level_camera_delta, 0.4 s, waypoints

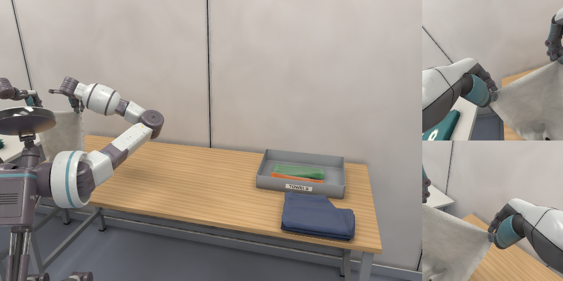R -760 645 1964, -13 95 27, 4 -27 96, 0, tips 23 51 151, 30 70 154, 6 70 153. L -985 643 1959, 16 95 27, -4 28 -96, 0, tips 23 -50 152, 30 -70 155, 6 -66 153. Base. Camera 1799, -1 40 92, 100 2 0

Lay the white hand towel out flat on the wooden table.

R500501500500500500500t500508497i500491497m500499499 L500500500500500500500t499490496i499510497m500503499 B500500500
